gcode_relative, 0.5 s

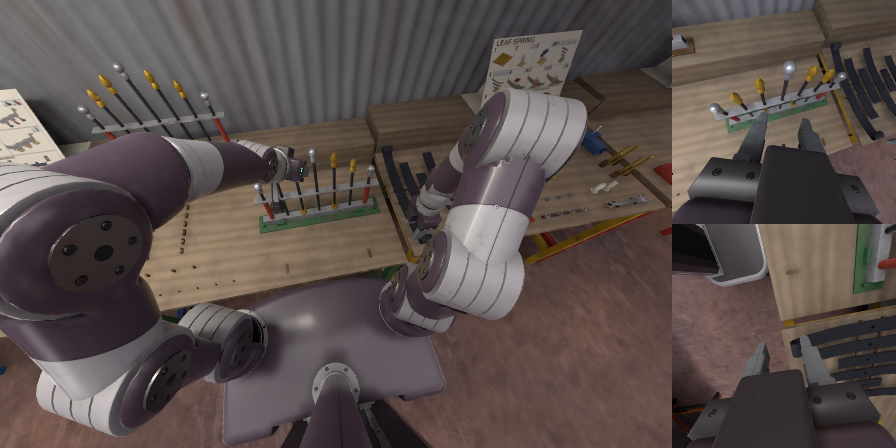R 288 -321 276, -1 0 -100, 100 -2 -1, 46. L 442 10 448, 59 -27 -76, -43 -90 -2, 45. Base. Camera 4 -13 912, 48 -9 -87, -19 -98 0

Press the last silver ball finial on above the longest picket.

T1 G91 G1 X0.5 Y-0.2 Z-0.2
T2 G91 G1 X-1.7 Y0.8 Z0.1
